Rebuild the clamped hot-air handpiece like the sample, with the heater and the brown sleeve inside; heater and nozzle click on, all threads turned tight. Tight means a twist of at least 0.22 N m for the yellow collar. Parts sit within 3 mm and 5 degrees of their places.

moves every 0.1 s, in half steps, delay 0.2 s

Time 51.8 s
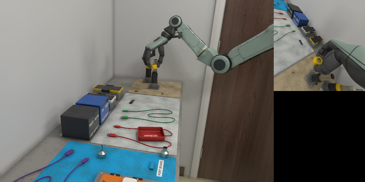C520 R523572565500600500404500473032t520530648i531581650m508580649r487550568e608559531

R514468567498476499500
R510506547499486498500
R505528522502494499500
R501526502
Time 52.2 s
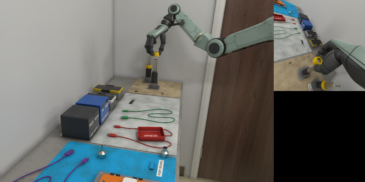C520 R526559579500600499412500453032t520530648i531581650m508580649r487551567e605542545

hold
hold
hold
hold
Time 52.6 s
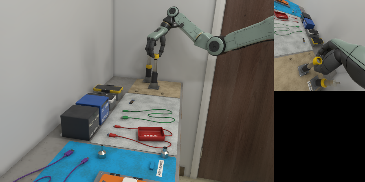C520 R527563581500600500413500450032t520530648i531581650m508580649r487551567e606542546

hold
R500500500
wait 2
R500506500
R501512502499500498500
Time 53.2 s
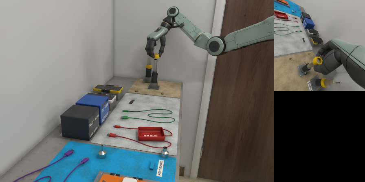C520 R527563582500600500413500451032t520530648i531581650m508580649r487551567e606542546

R501512502499500496500
R501510502
R500514500
R500520500
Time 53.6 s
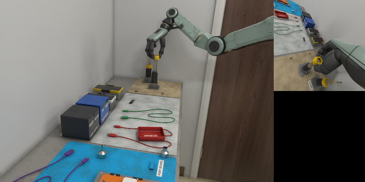C520 R527565582502600500413501451032t520530648i531581650m508580649r487551567e606542546

R499520498
R499518498
R500516500
R500518500
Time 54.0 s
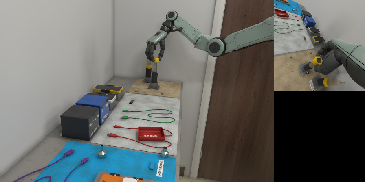C520 R527570582502600500413502451032t520530648i531581650m508580649r487551567e606543545

R500526500
R500534500
R500538500
R500538500
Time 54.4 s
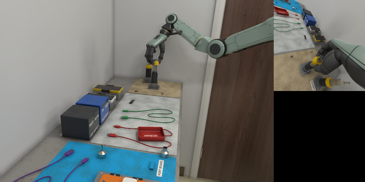C520 R527574582502600500413502451032t520530648i531581650m508580649r487551567e607545544

R499534498m499495499r500501500
R499526498
R500518500
R500514500
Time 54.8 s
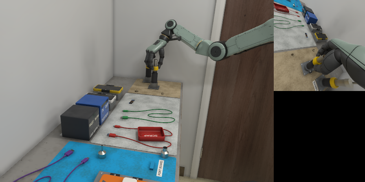C520 R527582582502600500413501451032t520530648i531581650m508580650r487552567e608548543

R500510500
R500508500
hold
hold
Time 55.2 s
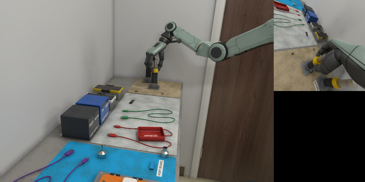C520 R527585582502600500413501451032t520530648i531581650m508580650r487552567e608549542

R500502500
hold
R500502500500504500500
R500502500500522500500t501513497i499493498m500494498
R500502500499544498500
R500502500499564498500
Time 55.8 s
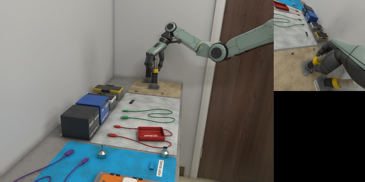C520 R527585582501600500412501452032t520530648i531581650m508580650r487552567e609550542

R500502500500576500500
R500502500500580500500
R499502498500580500500
R499502498502580499500
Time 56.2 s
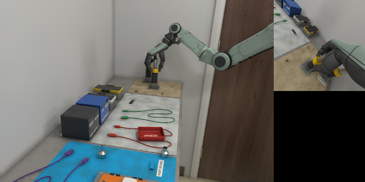C520 R527586582502600498400502493031t520530648i531580649m508580650r487552567e613561535

R499502498502580499500
R499502498500580500500
R499502498500580500500
R499502498502580499500
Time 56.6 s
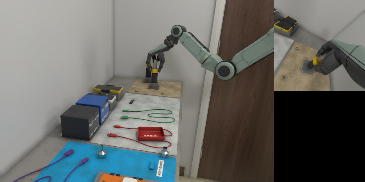C520 R527586582500600498414501551031t519530648i531580649m508580650r487552567e614569525

R499502498501582498500
R499502498501584498500
R499502498501584498500
R499500498499582498500
